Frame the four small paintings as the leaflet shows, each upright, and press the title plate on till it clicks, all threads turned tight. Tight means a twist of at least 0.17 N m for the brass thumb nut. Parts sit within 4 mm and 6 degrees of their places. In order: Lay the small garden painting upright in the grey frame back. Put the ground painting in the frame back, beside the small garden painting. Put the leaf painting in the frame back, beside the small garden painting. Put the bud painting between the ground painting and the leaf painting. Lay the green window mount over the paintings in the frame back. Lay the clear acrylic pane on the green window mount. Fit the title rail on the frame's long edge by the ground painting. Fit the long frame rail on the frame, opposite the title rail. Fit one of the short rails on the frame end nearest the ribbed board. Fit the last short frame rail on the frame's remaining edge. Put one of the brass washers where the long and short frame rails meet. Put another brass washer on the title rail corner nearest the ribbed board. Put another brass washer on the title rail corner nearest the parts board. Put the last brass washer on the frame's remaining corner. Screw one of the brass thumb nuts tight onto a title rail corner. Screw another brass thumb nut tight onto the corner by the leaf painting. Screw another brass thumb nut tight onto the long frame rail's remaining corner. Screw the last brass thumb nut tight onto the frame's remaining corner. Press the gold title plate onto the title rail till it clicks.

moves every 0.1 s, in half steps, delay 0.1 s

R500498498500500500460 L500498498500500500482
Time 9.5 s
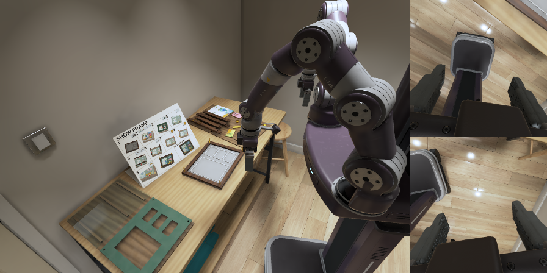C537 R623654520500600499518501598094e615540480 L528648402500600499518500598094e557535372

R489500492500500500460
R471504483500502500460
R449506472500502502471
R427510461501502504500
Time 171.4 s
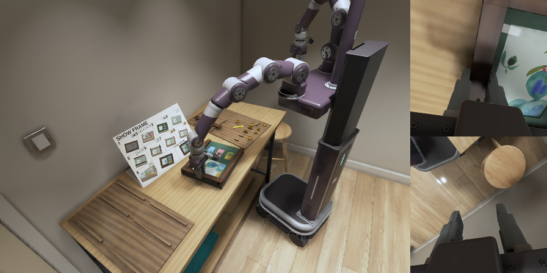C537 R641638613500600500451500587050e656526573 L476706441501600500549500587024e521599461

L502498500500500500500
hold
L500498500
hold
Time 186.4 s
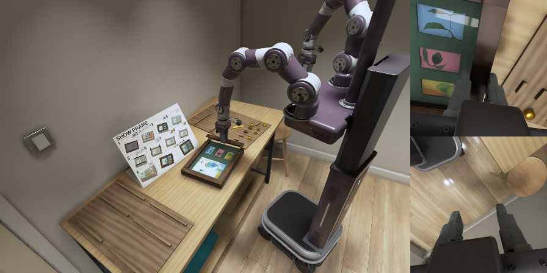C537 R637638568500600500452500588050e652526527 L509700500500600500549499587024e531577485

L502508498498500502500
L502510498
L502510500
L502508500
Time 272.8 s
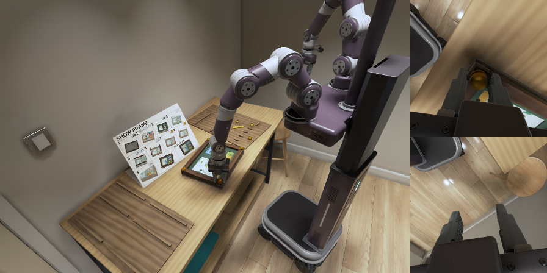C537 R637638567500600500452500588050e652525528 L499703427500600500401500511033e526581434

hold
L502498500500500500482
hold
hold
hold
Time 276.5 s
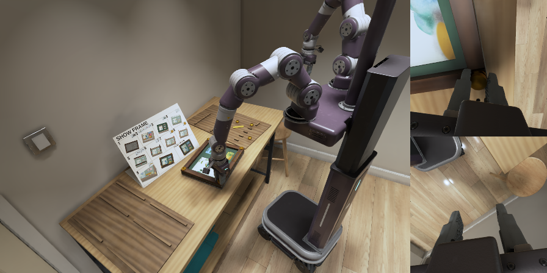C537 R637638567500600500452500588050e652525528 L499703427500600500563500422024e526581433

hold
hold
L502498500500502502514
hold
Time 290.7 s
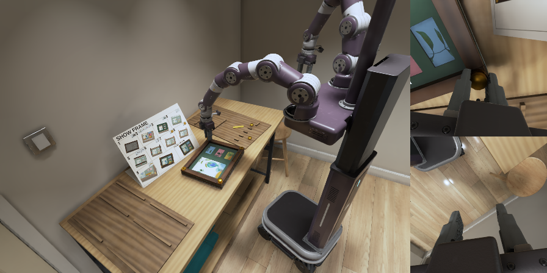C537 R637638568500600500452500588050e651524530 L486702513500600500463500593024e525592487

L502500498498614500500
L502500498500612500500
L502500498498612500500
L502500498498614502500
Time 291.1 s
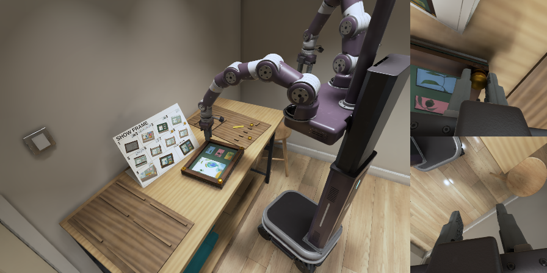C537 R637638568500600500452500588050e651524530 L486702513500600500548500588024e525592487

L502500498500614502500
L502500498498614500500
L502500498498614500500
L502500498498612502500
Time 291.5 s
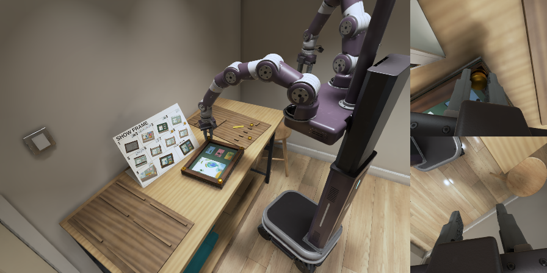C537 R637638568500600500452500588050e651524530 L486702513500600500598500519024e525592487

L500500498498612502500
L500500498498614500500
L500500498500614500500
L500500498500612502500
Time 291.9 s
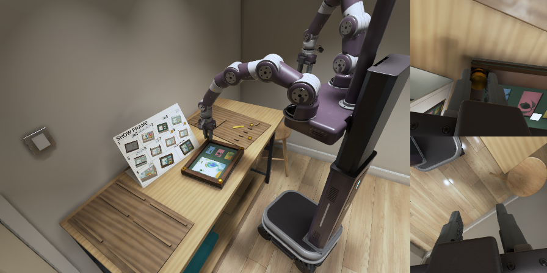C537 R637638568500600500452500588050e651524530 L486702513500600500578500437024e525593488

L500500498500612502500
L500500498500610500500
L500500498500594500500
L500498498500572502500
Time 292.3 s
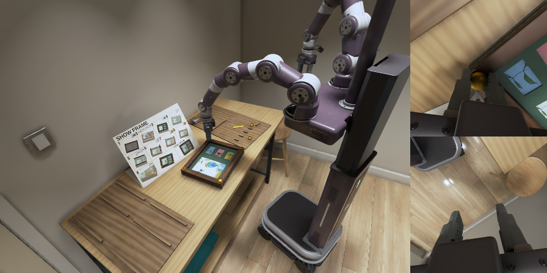C537 R637638568500600500452500588050e651524530 L486702513501600500503500400024e525593488

L500498498500540502500
L500494498
L500494498500502500500
L500492498
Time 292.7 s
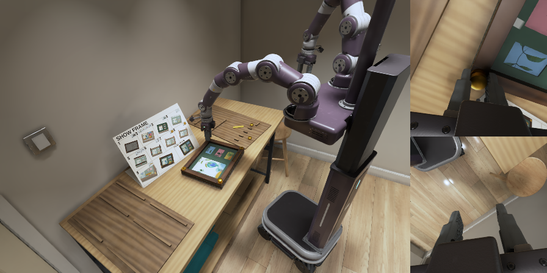C537 R637638568500600500452500588050e651524530 L486702513500600500469500405024e525592487

hold
hold
L502492500
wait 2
L502494500500500500510
L502498500500496500509
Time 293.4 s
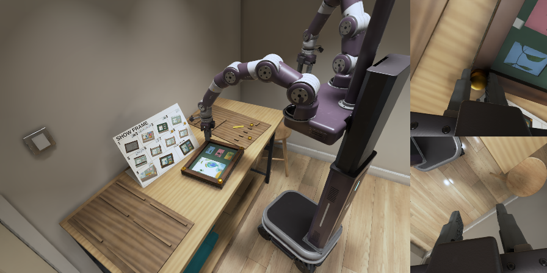C537 R636638567500600500452500588050e651524529 L486702513500600500469500405024e525592487

L504498497500476500500
L504500497500450500500
L502500498500420500500
L502500498500396500500
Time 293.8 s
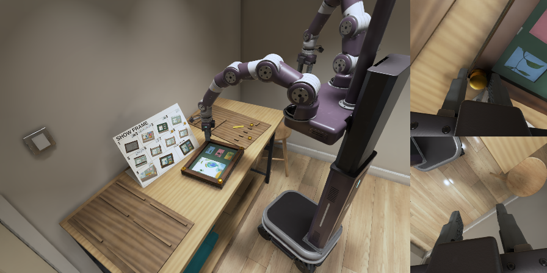C537 R637638567500600500452500588050e651524530 L486702513500600500482500402033e525592487

L502498498500388500500
L502498500500386500500
L502498500500386500500
L502498500500386500500
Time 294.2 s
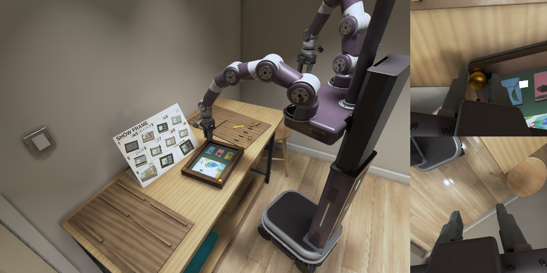C537 R637638568500600500452500588050e651524530 L486702513500600500565500424033e525592488

L502498500502386500500
L502498498502386500500
L502498498500386500500
L502498500500386500500
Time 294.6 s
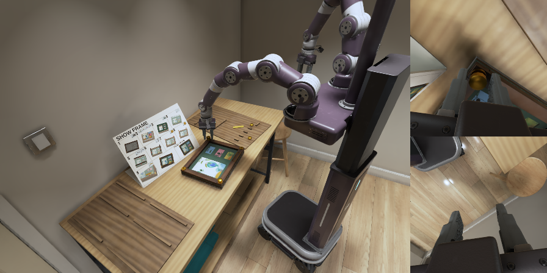C537 R637638568500600500452500588050e651524530 L486702513500600500600500491033e525592488

L502498500502386500500
L502498498502386500500
L502498498502386500500
L502498500502388500500
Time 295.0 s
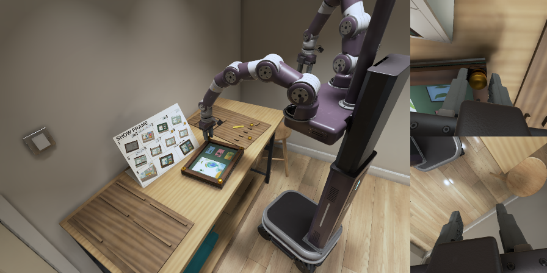C537 R637638568500600500452500588050e651524530 L486702513500600500562500579033e525592488

L502498500500388498500
L502498498500386498500
L500498500502386500500
L500496500502386502500
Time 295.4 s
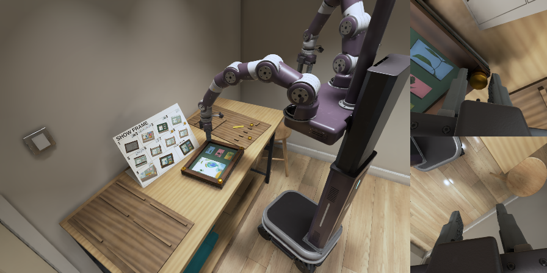C537 R637638568500600500452500588050e651524530 L486702513500600499490501600033e525592488

L502496498500386500500
L502498498500386500500
Re500500502 L502500500500386500500e506508497
L502498500502386500500
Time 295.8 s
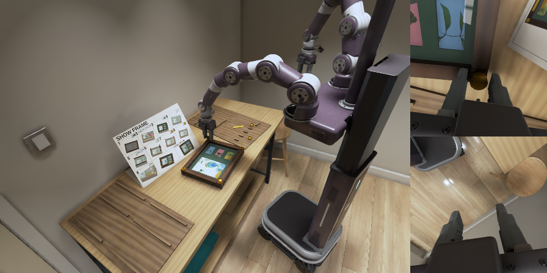C537 R637638568500600500452500588050e651524530 L486702512500600500411501546033e525592488

L502498500502386500500
L502498498500390500500
L502498498500406500500
L502498500500428500500
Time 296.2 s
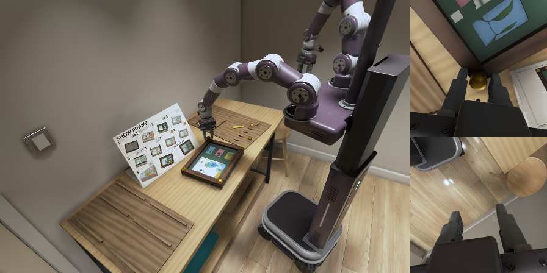C537 R637638568500600500452500588050e651524530 L486702513501600500407501462033e525593487

L502498500500460500500
hold
hold
L502498498500500502483
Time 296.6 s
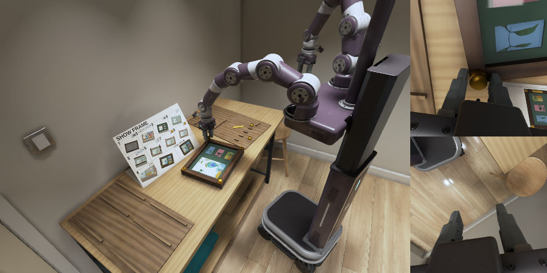C537 R637638568500600500452500588050e651524530 L486702513501600500426501433033e525593487

hold
hold
hold
L502498500500504500500
L502498500500524500500
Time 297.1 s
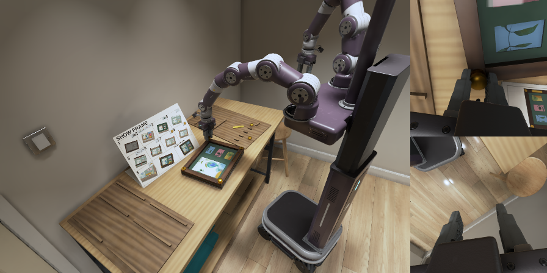C537 R637638568500600500452500588050e651524530 L486702513500600500426500433024e525593487

L502498500500550500500
L502498500498580500500
L502498500498604500500
L502498500500612500500
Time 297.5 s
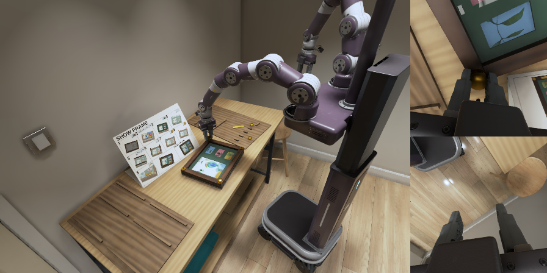C537 R637638567500600500452500588050e651524530 L486702513500600500406500465024e525593487

L502498500500614500500
L502498500500614500500
L502498500500614500500
L502498500500614500500
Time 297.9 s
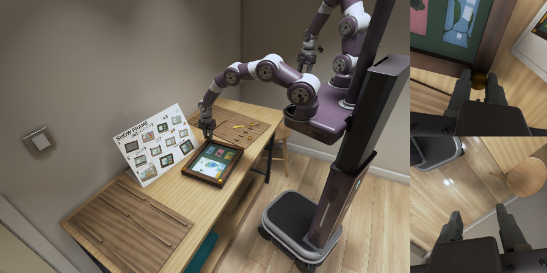C537 R636638567500600500452500588050e651524530 L486702513500600500413500549024e525593487

L502498500500614500500
L504498499500614500500
L504498497498614502500
L504498497498614502500
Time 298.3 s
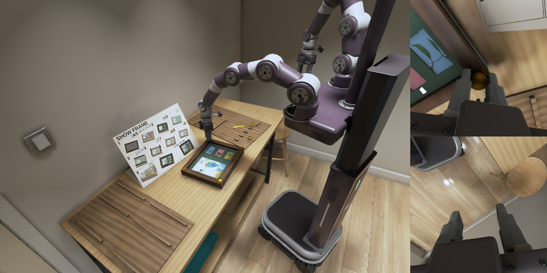C537 R637638567500600500452500588050e651524530 L486702513500600500472500596024e525593487

L504498497498614500500
L504498497498614498500
L504498497498614500500
L504498497498614500500
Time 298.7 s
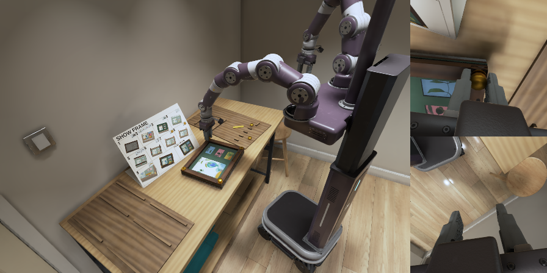C537 R636638568500600500452500588050e651524530 L486702513500600500565500576024e525592488

L502498498498614500500
L502498498498614500500
L502498498500614502500
L502498498500614502500
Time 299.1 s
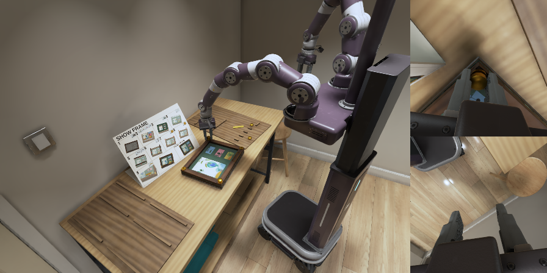C537 R637638568500600500452500588050e651524530 L486702513500600500600500499024e525593488

L502498498498612502500
L502498498498614502500
L502498498500614500500
L502498498500614500500
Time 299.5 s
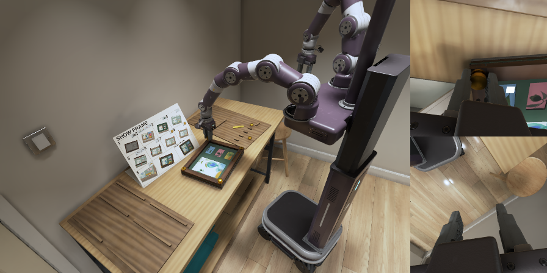C537 R637638568500600500452500588050e651524530 L486703513500600500563500422024e525592488

L502498498498610500500
L502498498498594502500
L502498498500572502500
L502498498500540500500
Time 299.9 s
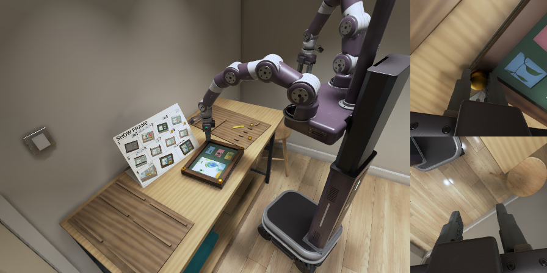C537 R637638568500600500452500588050e651524530 L486703513500600500494500400024e525592488

L502498498500514500500
L502498498500502500500
hold
L502498498500500500510
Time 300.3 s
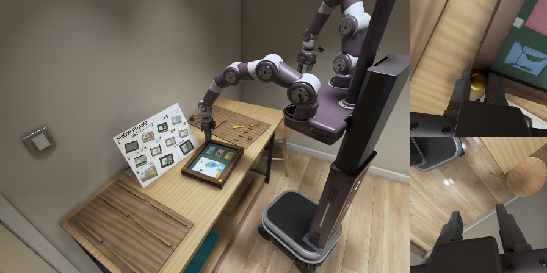C537 R637638568500600500452500588050e651524530 L486703513500600500469500405024e525592488

L502498498500500500509
hold
hold
L502498500500496500500
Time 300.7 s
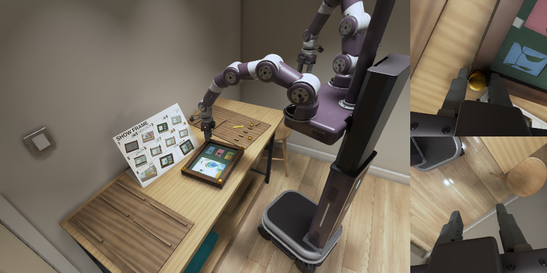C537 R637638567500600500452500588050e651524530 L486703512500600500469500405033e525592488

L502498500500476500500
L502498500500450500500
L502498500500420500500
L500498500500396500500
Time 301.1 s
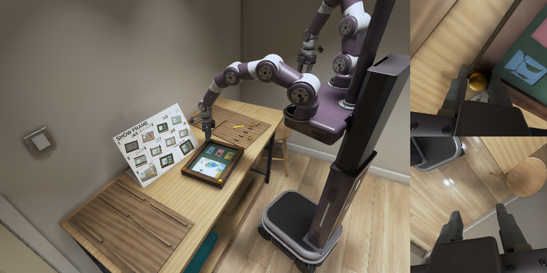C537 R637638568500600500452500588050e651524530 L486703513500600500488500401033e525592488

L500498500502388500500
L502498498502386500500
L502496498500386500500
L502498500500386500500
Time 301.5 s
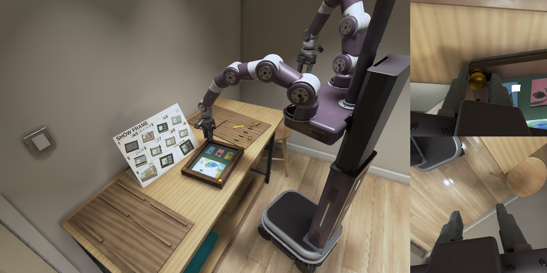C537 R637638568500600500452500588050e651524530 L486703512500600500573500432033e525592488

L502498500500386500500
L502498500500386500500
L502498500502386500500
L502498498502386500500
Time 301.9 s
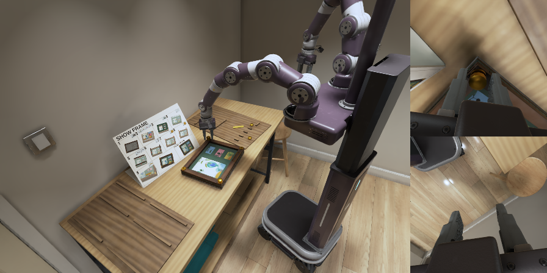C537 R637638568500600500452500588050e651524530 L486703513500600500599500513033e525592488

L500498498500386500500
L502498498500386500500
L502498500502386500500
L502496500502386500500
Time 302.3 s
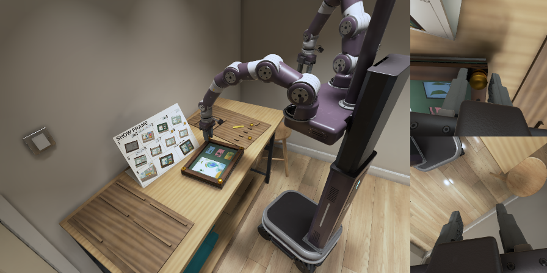C537 R637638568500600500452500588050e651524530 L486703513500600500553501585033e525592488

L502498498502386500500
L502498498502388500500
Re500500502 L502498500500388500500e504508497
L500498500500386500500
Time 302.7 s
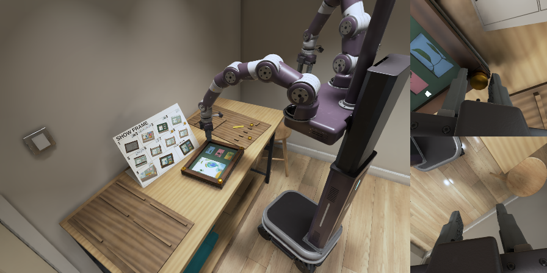C537 R637638568500600500452500588050e651524530 L486703512500600500469500595033e525592488

L502498500502386500500
L502498498502386500500
L502498498502386500500
L502498500500386500500
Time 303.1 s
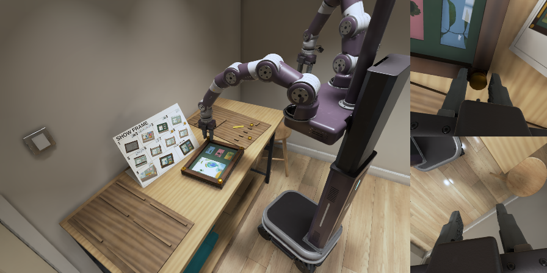C537 R637638568500600500452500588050e651524530 L486703513500600500407500536033e525593487

L502498500500386500500
L502498500502390500500
L502498498502406500500
L502498498500428500500
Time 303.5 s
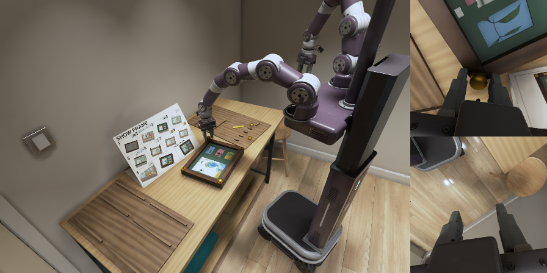C537 R637638568500600500452500588050e651524530 L486703513500600500411501454033e525593487

L502498500500460500500
L502498500
hold
L502498498500500500500
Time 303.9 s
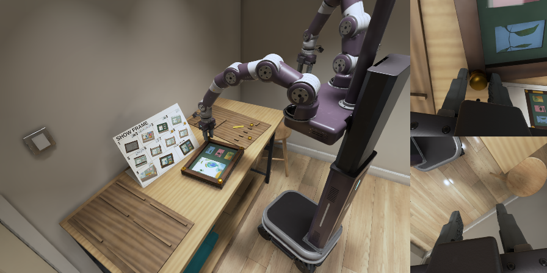C537 R637638568500600500452500588050e651524530 L486703513501600500426501433033e525593487

hold
L500498500500500500482
hold
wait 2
L502498498500504502500
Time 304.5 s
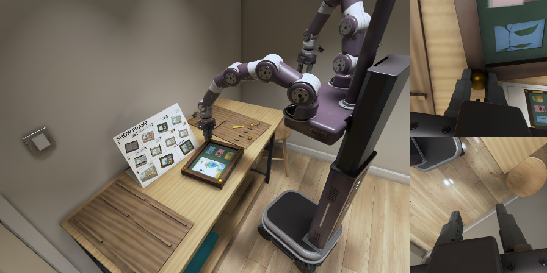C537 R637638568500600500452500588050e651524530 L486703513501600500426501433023e525593487

L502498498500524502500
L502498498498550500500
L502498498498580500500
L502498498500604500500
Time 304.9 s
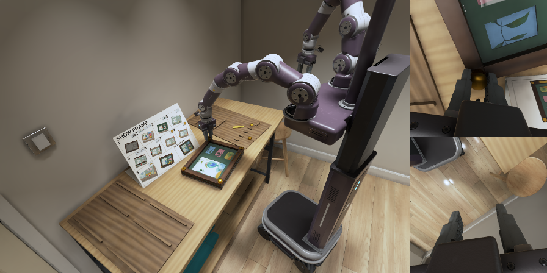C537 R637638568500600500452500588050e651524530 L486703513500600500410500456023e525593487

L502498498500612500500
L502498498500614500500
L502498498500614502500
L502498498500614502500
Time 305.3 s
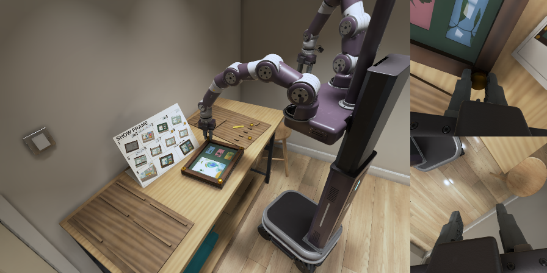C537 R637638568500600500452500588050e651524530 L486703513500600500408500540023e525593487

L502498498498614500500
L502498498498614500500
L502498498498614500500
L502498498498614500500
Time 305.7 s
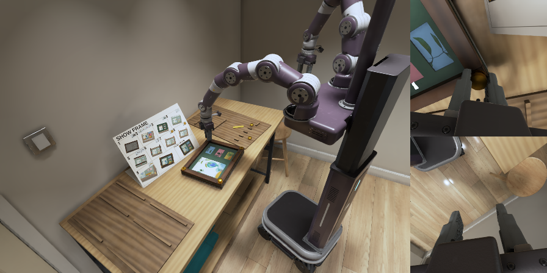C537 R637638568500600500452500588050e651524530 L486703513500600500472500596023e525593488

L502498498498614500500
L502498498498614500500
L502498498498614500500
L502498498498614502500
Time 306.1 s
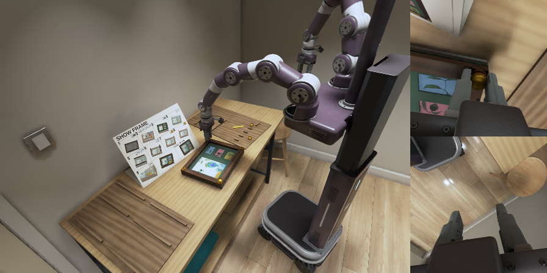C537 R637638568500600500452500588050e651524530 L486703513500600500547500589023e525593488

L502498498498614502500
L502498498498614500500
L502498498498614500500
L502498498498614502500
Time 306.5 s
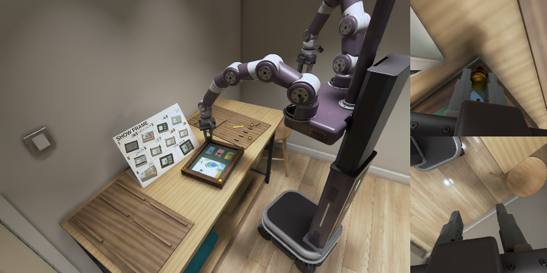C537 R637638568500600500452500588050e651524530 L486703513500600500600500510023e525593488

L502498498500614502500
L502498498500614500500
L502498498500614502500
L502498498498614502500
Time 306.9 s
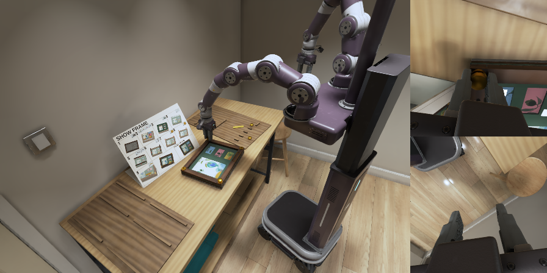C537 R637638568500600500452500588050e651524530 L486703513500600500571500429023e525593488

L502498498498614502500
L502498498500610500500
L502498498500594500500
L502498498500572500500
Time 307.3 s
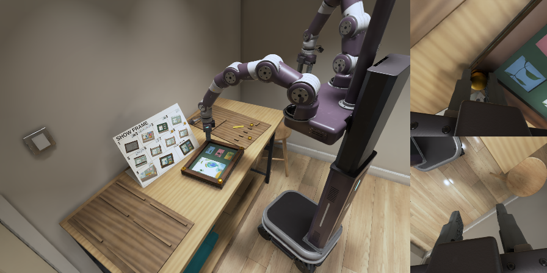C537 R637638568500600500452500588050e651524530 L486703513500600500494500400023e525593488

L502498498500540500500
hold
hold
L502498498500500500510
